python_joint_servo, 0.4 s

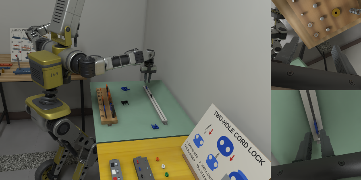R joints 95 19 -114 47 -72 77 -29, 601 -201 75, 0 -1 -100, -81 58 -1, 18. L joints 89 78 -69 103 -85 110 -54, 381 410 224, 0 0 -100, 98 17 0, 70. Torso joints 333. Base. Camera -660 -1143 790, 69 57 -45, 66 -74 7
right.servo_j([1.652, 0.331, -1.986, 0.820, -1.251, 1.345, -0.509])
right.gripper.move(0.018)
left.servo_j([1.562, 1.366, -1.208, 1.802, -1.485, 1.917, -0.944])
left.gripper.move(0.070)
torso.move(0.333)
base.move(0.000, 0.000, 0.000)

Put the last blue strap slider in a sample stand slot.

right.servo_j([1.580, 0.312, -1.991, 0.779, -1.267, 1.288, -0.524])
